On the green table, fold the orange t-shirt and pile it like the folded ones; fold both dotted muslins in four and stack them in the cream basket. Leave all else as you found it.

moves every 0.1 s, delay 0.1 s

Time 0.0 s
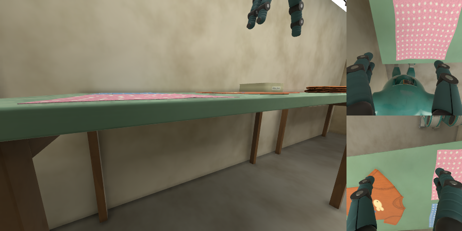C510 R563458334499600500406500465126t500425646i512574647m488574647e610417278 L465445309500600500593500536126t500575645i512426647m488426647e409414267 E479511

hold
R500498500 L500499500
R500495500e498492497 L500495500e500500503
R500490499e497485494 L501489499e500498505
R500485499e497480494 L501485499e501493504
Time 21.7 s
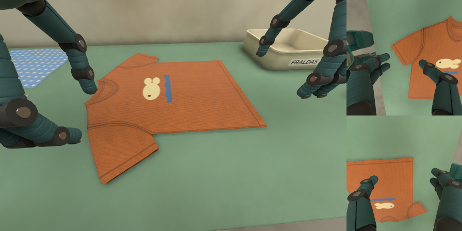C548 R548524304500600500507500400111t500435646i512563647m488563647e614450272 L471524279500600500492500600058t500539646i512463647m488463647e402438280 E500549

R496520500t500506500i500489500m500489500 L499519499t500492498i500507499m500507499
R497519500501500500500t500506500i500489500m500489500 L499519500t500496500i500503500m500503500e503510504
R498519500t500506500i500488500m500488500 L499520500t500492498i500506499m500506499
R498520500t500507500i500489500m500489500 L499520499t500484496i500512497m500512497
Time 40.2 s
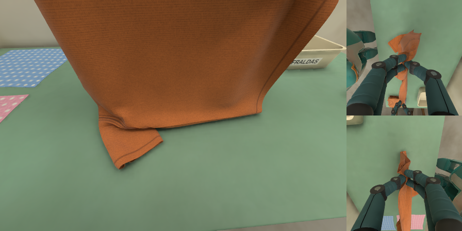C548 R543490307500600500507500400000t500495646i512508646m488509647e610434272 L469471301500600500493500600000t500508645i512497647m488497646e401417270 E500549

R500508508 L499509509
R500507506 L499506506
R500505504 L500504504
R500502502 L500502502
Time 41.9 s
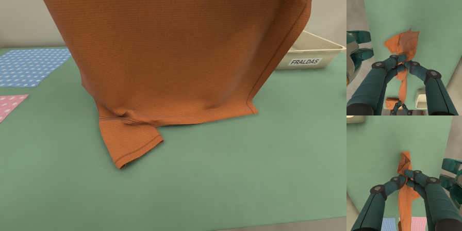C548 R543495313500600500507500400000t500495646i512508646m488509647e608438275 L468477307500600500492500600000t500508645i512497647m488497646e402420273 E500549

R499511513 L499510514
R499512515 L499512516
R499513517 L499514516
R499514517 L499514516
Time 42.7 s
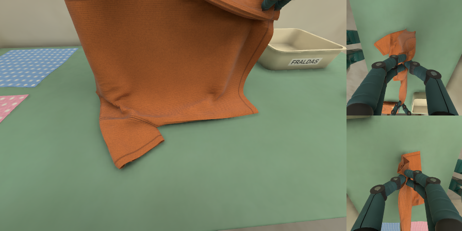C548 R542506326500600500507500400000t500495646i512508646m488509647e602445281 L467488321500600500492500600000t500508645i512497647m488497646e406427279 E500549

R498514516 L498514516
R499514516 L498514516
R499515516 L499515516
R499514516 L499514516
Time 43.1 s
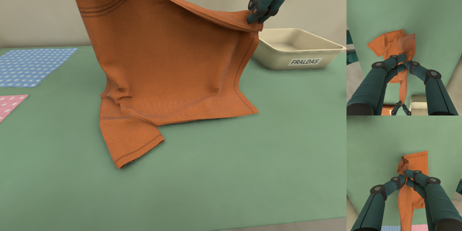C548 R541512333500600500507500400000t500495646i512508646m488509647e598448283 L467493327500600500493500600000t500508645i512497647m488497646e408430281 E500549

R499514516 L499515515
R499514516 L499515515
R499515516 L499515516
R499515515 L499514516
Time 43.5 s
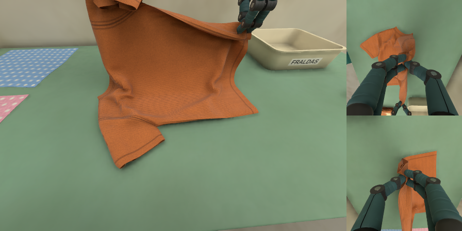C548 R541519341500600500507500400000t500495646i512508646m488509647e592453287 L466500335500600500493500600000t500508645i512497647m488497646e411436285 E500549

R499515515 L499515515
R499515515501500500500 L499515515
R499515515 L499515515e510507505
R499515515 L499516515
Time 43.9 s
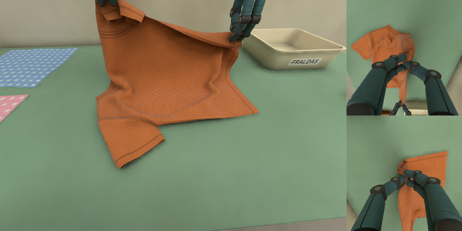C548 R540525346500600500507500400000t500495646i512508646m488509647e589456288 L466506341500600500493500600000t500508645i512497647m488497646e414439287 E500549

R499515515 L499515515
R499516515 L499515514
R499513513 L499513512
R499510510 L499511510
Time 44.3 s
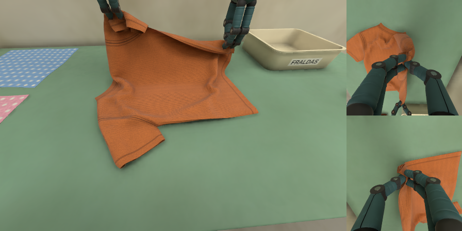C548 R540532353500600500507500400000t500495646i512508646m488509647e580462291 L465514347500600500492500600000t500508645i512497647m488497646e420445290 E500549

R500508508 L500508508
R500506505 L500505506
R500503503
hold
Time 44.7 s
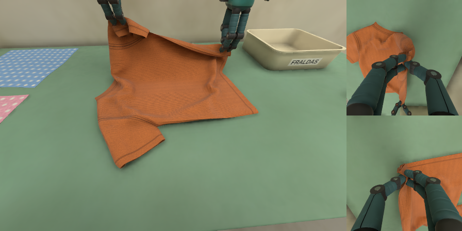C548 R540535356500600500507500400000t500495646i512508646m488509647e577464292 L465516350500600500493500600000t500508645i512497647m488497646e422447290 E500549

L500500500
hold
hold
R499502503502499500500 L499502502501500500500
R499504506504499500500 L498503505502500500500
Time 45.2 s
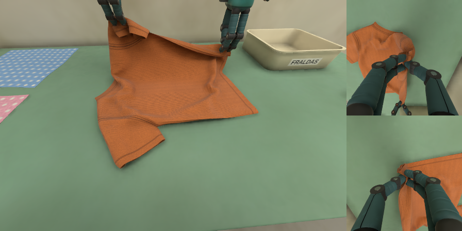C548 R540535357500600502508502400000t500495646i512508646m488509647e577464292 L465517350500600501493499600000t500508645i512497647m488497646e422447290 E500549

R499506508506499500500 L497505507503499500500
R499507510507499501500 L497506508503499500500
R499508511507499501500 L496507509504499501500
R498508512508499501500 L496507510504499501500
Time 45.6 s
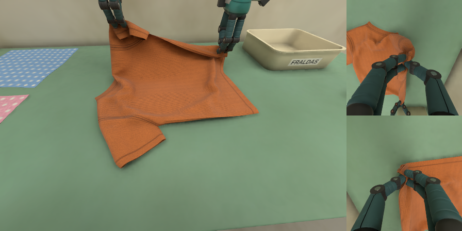C548 R539538360499600510509510401000t500495646i512508646m488509646e578465291 L464519353500600505491495600000t500508645i512497647m488497646e422448291 E500549

R498508512508499501500 L497506509504499500500
R499508512508499501500 L497506509504499500500
R498508511508499501500 L496507509504498500500
R499508511508499500500 L497507509504498500500
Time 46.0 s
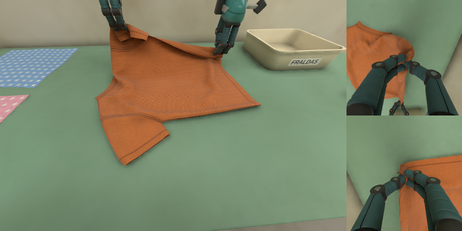C548 R538541366497598521510522403000t500495646i512508646m488509646e578467291 L462521358499599511490489599000t500508645i512497647m488497646e422450291 E500549

R499507510506499500500 L497505508503499501500
R499505507505499501500 L498503506503500501500
R500503504 L499502503
hold
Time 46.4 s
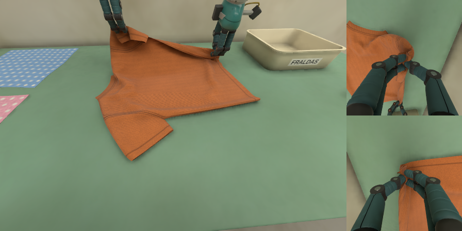C548 R538544370496595530511530405000t500495646i512508646m488509646e579469291 L461524361498599515489485598000t500508645i512497647m488497646e422451291 E500549

hold
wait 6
R501500499 L501500500
R505500498 L504500500 B501500503
R509500495500502500500 L508500499500501500500 B503500507
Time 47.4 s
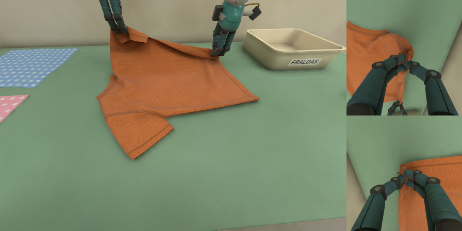C548 R538544369496595530511530405000t500495646i512508646m488509646e579469291 L461524361498599515489485598000t500508645i512497647m488497646e422451291 E500549

R512500493500503500500 L512500499500502500500 B504500511
R516501491500503500500 L515500499500503500500 B505500514
R518501489500503500500 L518500498500504500500 B506499517
R520500487500504500500 L520500498500504500500 B507499519
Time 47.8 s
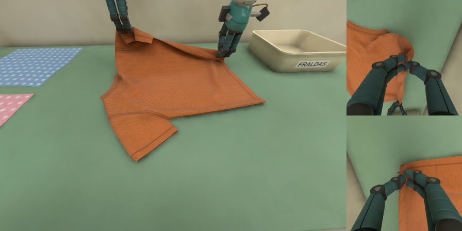C548 R543544367497595530508530405000t500495646i512508646m488509646e585468289 L466524360498599515491485598000t500508645i512497647m488497646e425451292 E500549

R522501486499504500500 L521500497500504500500 B507499521
R523501485499504500500 L522500496500504500500 B508500521
R522500484500504500500 L521500496500504500500 B508500521
R520500485500504500500 L520500496500504499500 B507500520
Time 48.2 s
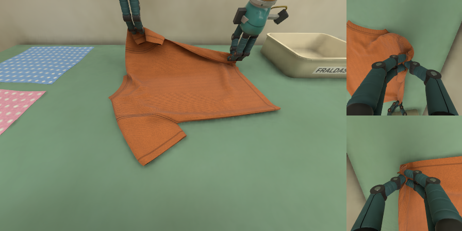C548 R552544361499595530503530405000t500495646i512508646m488509646e595466285 L475524359499599515497485599000t500508645i512497647m488497646e430452293 E500549

R519500486500504500500e517492491 L519500496500504500500 B506499519
R517500487500503500500 L517499496500504500500 B506499517
R513499490500503500500 L513499497 B505500513
R509501492 L510501498500501500500 B504500510
